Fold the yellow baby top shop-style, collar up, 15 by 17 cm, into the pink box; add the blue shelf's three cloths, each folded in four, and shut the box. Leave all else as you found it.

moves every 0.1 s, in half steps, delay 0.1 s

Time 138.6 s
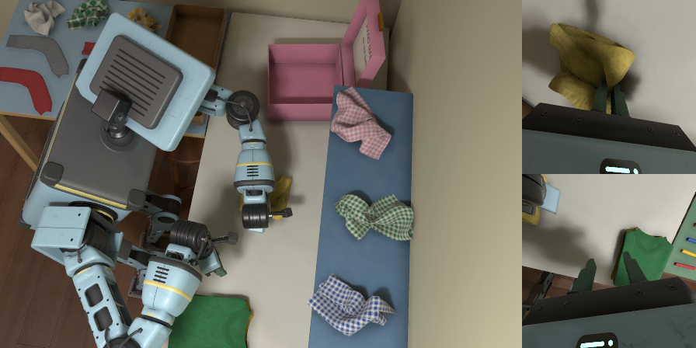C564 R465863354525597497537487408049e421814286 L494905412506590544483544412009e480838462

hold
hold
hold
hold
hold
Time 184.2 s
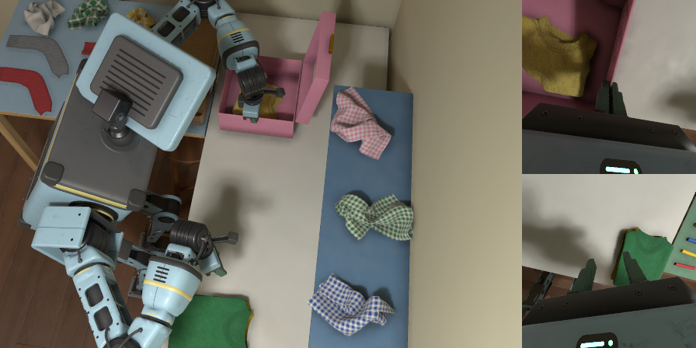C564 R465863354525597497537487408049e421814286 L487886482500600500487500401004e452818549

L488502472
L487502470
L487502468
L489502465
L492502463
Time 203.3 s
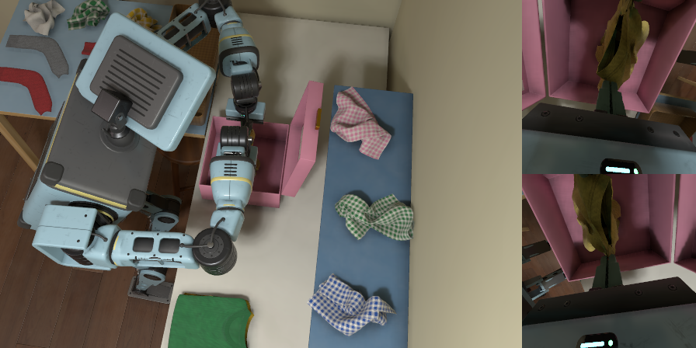C564 R477869431502599510599500487002e466816350 L481870463498599489401500514002e459817542

R492454501 L490454502
R494454501 L492456501
R496454501 L494456501502500500500
R496458501 L496456501
R498458500500500498500 L500458500500500498500
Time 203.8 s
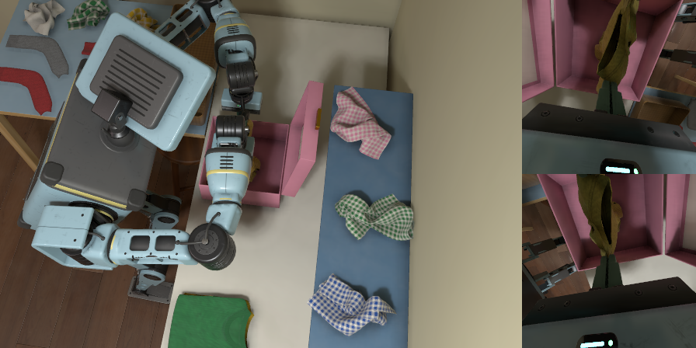C564 R475857431502599510599500486002e465810350 L479857464498599490401500514002e459812542

R502456500499500496500 L502458500499500496500
R504456499499500496500 L504456499499500494500
R506454499499500494500e490466503 L506454499499500494500
R508452499499500494500 L506452499499500496500e497476494
R508452499499500494500 L506450499499500494500e495472495
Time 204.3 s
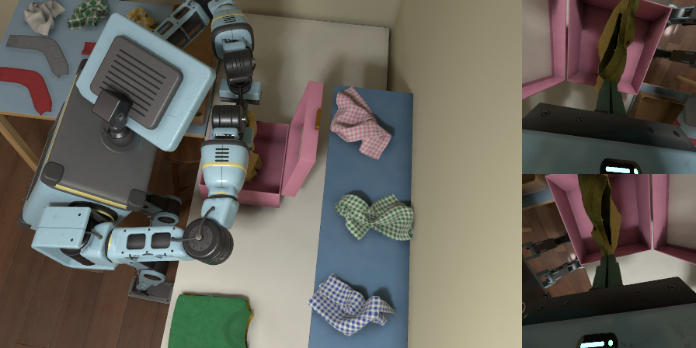C564 R476844431506599510599495486002e463802351 L481845463503599489401504514002e458807541

R508452499499500494500 L508452499501500494500
R508454499499500494500 L510456498499500494500
R508456499499500496500 L508458499499500494500
R508460499499500496500 L508460499499500494500
R508464499499500494500 L508462499499500494500
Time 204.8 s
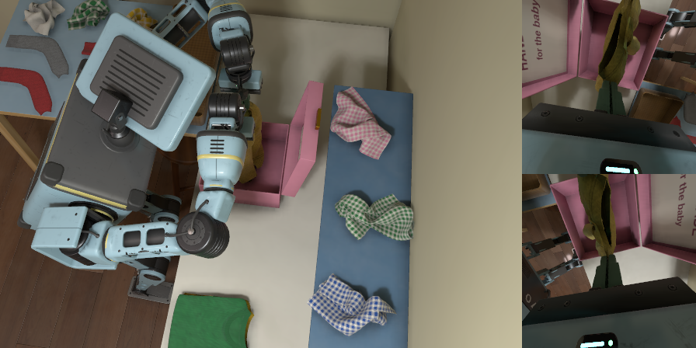C564 R478833431510599509599491487002e461796352 L483834463508599488401509514002e458803540

R508468499499500494500 L508468499499500496500
R506472499499500494500 L506474499499500496500
R504480499499500494500 L504480499499500494500
R502488500 L502488500
hold
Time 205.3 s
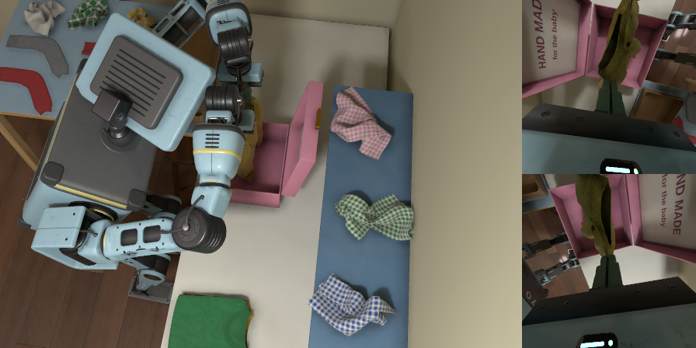C564 R480826431515599508598486487002e459792353 L484827463512598487402514513002e458800538

hold
hold
hold
hold
hold
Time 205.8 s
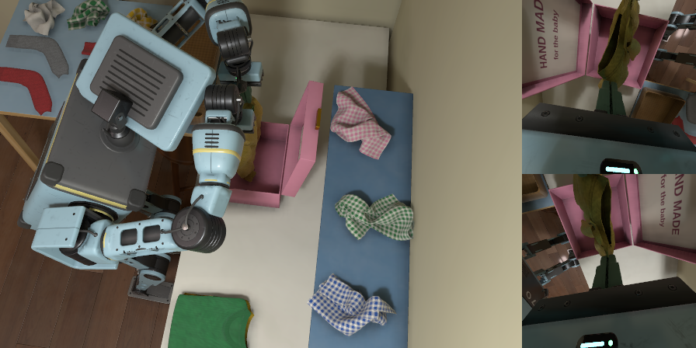C564 R480826431515598508598486487002e459792353 L484827463512598487402514513002e457800538

hold
hold
hold
hold
hold
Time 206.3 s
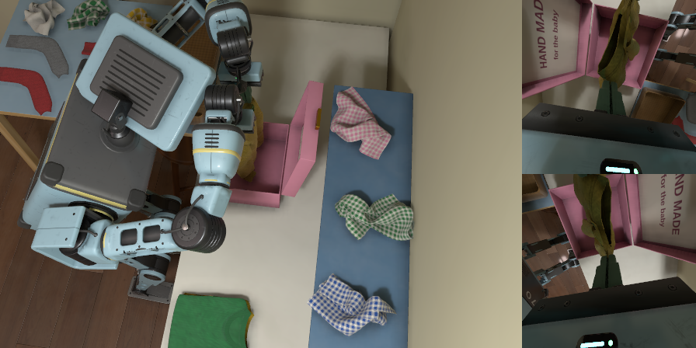C564 R480826431515599508598486487002e459792353 L484827463512598487402514513002e457800538

hold
hold
hold
hold
hold
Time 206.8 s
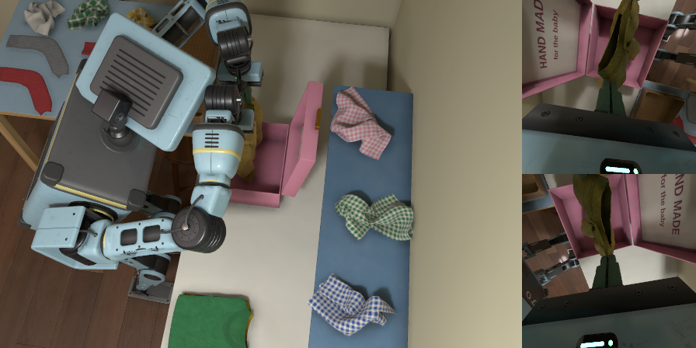C564 R480826431515599508598486487002e459792353 L484827463512598487402514513002e457800538

hold
hold
hold
hold
hold
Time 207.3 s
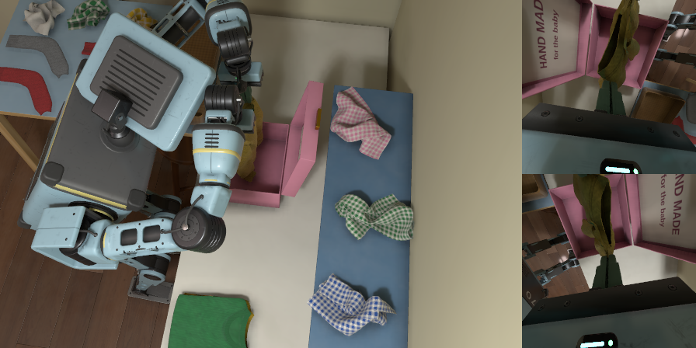C564 R480826431515599508598486487002e459792353 L484827463512598487402514513002e457800538

hold
hold
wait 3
R504484499 L504482499
R508464497 L506464497500500498500e497478492
R508448497500500498500 L508450497
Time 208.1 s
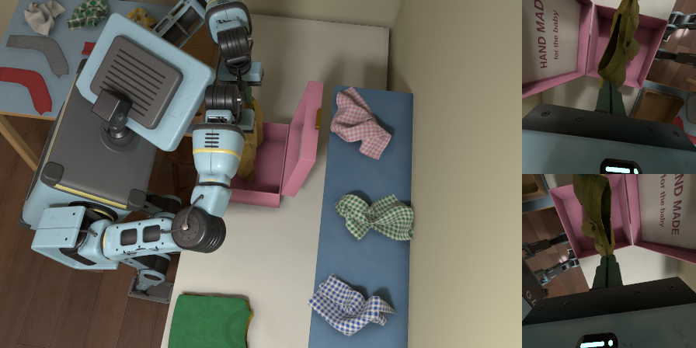C564 R480824431515599508598486487001e459791354 L485825463512598487402514513002e458799538

R508442497 L508442497498500498500
R510438497499500496500e482466513 L510436497498500498500
R512436496e480466513 L512434496498500498500
R512440496e482470515 L511438494497500496500
R514448496500500498500 L511448494
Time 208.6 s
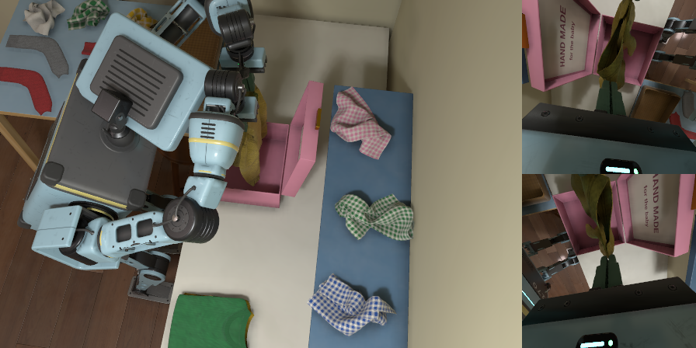C564 R483807430517598508598484487001e454782358 L488808462514598485402516513002e458791532

R514460496499500496500 L513460494
R515474492 L513474494498500498500
R514488488 L514488488496500499500
R513496480 L513496480496502501500
R511500468 L511500468496502501500
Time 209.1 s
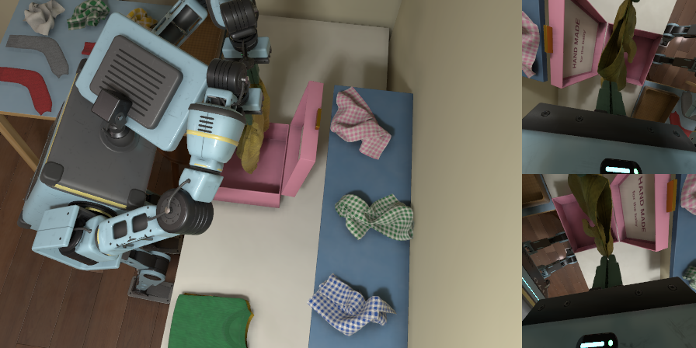C564 R487799427518598508598483487001e453780358 L491800459515597483402517513002e459788528

R511500456 L509500456496500501500
R510500446500500502500 L510500446496500501500e513486466
R509500438 L511500438494500501500
R509500430 L509500430494502501500
R511498424e492508436 L509500424496502503500
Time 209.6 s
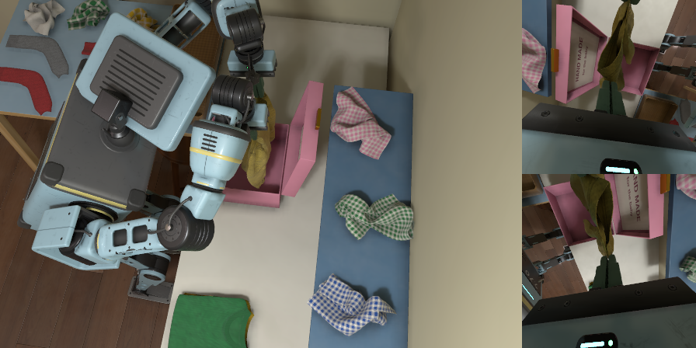C564 R489799416517598508598484487001e453782349 L494800448514597479402517513002e463785521

R510498420500500502500e488506437 L508500420496500501500
R510500418e480502434 L508500418494500501500
R510500418e474498435 L510500420
R512498419e477502441 L512500419494502501500
R512498421e482510448 L512500421
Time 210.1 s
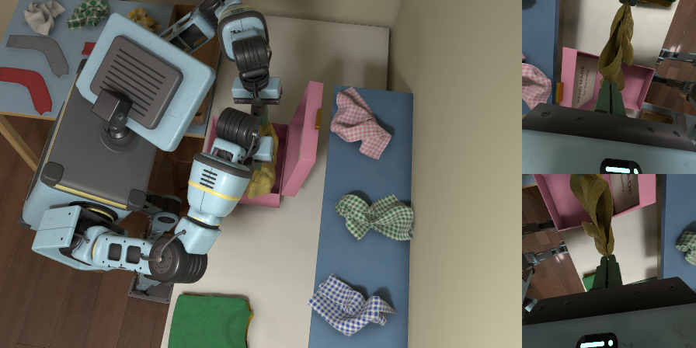C564 R492799392517598508598485487001e448784329 L497800424511596475402515513002e469782500

R515500425500500502500e485514456 L513502425496500501500
R516500431e486510464 L514500431494500501500
R517500439 L515498437494500501500
R516500449 L516498447494502501500
R520502457 L520502457
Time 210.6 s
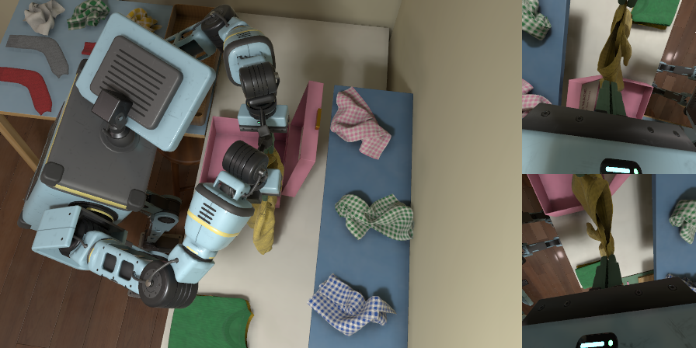C564 R496799375515598509598486487001e445786320 L500800407510595471402514513002e470782487

R525504464 L525504464496500501500
R530510469 L530510469
R536518470e499502496 L534518471498500500500e501508465
R538526472e497498496 L538526470e501510467
R538530472e501506496 L540532472498500498500
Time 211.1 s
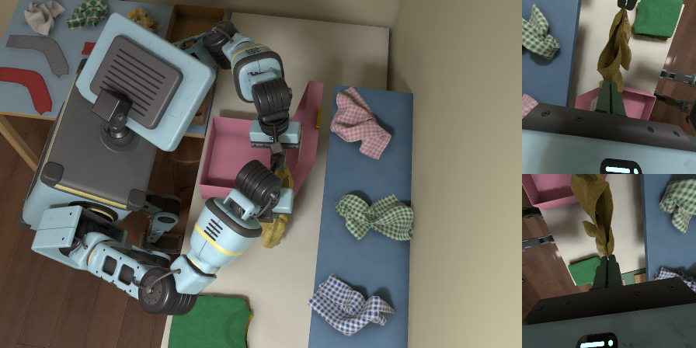C564 R504802364515599508598486487001e445788318 L508803396509595469402514513002e471784474

R538538474e507516495 L540536474
R537542478 L537540478498500500500
R534540483 L531540481498500500500
R524542488 L522542486498502500500
R515540492500500500500 L515538492
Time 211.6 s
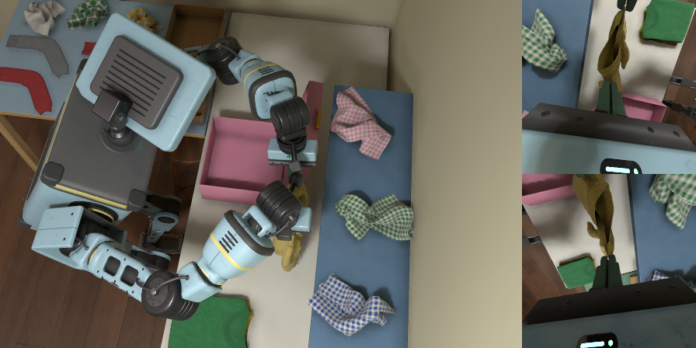C564 R514813358515598508598486487001e447794316 L518814390509594467402514513002e474791467

R506538497 L508538497498500500500
R500536500500500502500 L502536500498500502500
R498536500501500504500 L498536502
R498538500 L496538501501500504500
R496540501500500502500e498514488 L496540501e508514513
